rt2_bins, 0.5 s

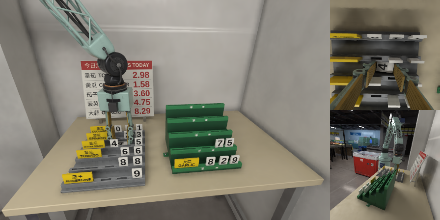R 665 409 25, 0 0 -100, 99 -12 0, 57. Base. Camera 783 -219 456, 11 90 -41, 99 -12 1

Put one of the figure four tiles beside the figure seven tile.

0 128 127 131 128 128 128 196 128 128 128
